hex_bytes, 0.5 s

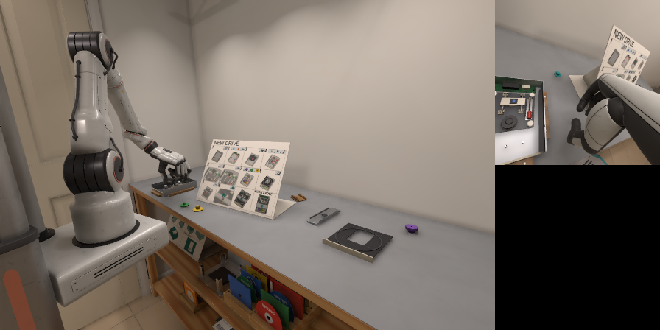R -360 341 1151, 2 100 8, 99 -3 13, 7, tips 24 46 155, 25 88 156, 9 61 105, -14 57 94, -30 56 84. Base. Camera 419, -2 23 97, 100 7 0

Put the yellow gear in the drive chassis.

6D48358957B785392CF2C800800800800800800800800800800800800800800800800800800
